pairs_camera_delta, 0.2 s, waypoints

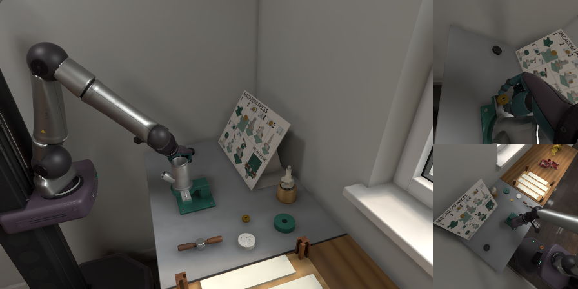R -147 98 1041, 6 86 50, 35 -49 80, 3, tips 1 34 124, 28 59 126, 6 45 69, -9 41 63, -22 40 57. Base. Camera 700, -5 -86 -50

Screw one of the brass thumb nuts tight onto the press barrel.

position x=+0 y=+0 z=-1 grip=-3 thumb thumb_x=+11 thumb_y=+8 thumb_z=-1 index index_x=-6 index_y=-10 index_z=-4 middle middle_x=+0 middle_y=+0 middle_z=+0 ring ring_x=+0 ring_y=+0 ring_z=+0 little little_x=+0 little_y=+0 little_z=+0 | base forward=+0 left=+0 turn_left=+0.0
